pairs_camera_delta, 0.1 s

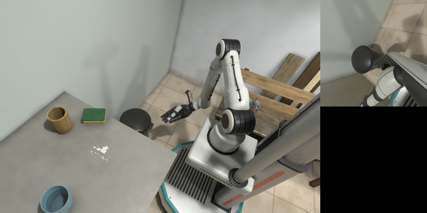R 39 85 1374, -82 55 -12, -17 -5 98, 136, tips 21 -16 175, 30 149 177, 6 149 178, -18 150 173, -40 147 146. Camera 1654, 12 -61 -78

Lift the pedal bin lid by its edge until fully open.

position x=-13 y=+42 z=+25 rotation rx=-5.6 ry=+4.8 rz=+3.7 thumb thumb_x=+0 thumb_y=+0 thumb_z=+0 index index_x=+0 index_y=+0 index_z=+0 middle middle_x=+0 middle_y=+0 middle_z=+0 ring ring_x=+0 ring_y=+0 ring_z=+0 little little_x=+0 little_y=+0 little_z=+0
